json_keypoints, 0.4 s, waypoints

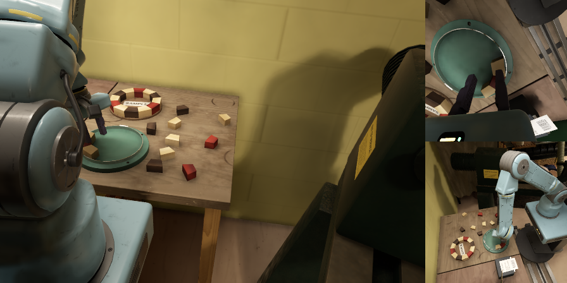R 418 117 71, -11 -22 -97, -89 45 0, 35. Camera -157 -213 513, 81 4 -58, 11 -99 8
{"arm": {"points": [431.1, 143.3, 187.4, 442.6, 104.0, 71.3, 393.1, 129.0, 71.2]}}

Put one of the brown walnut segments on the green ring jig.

{"arm": {"points": [537.6, 50.3, 190.5, 565.5, 33.5, 71.8, 510.1, 33.9, 71.6]}}
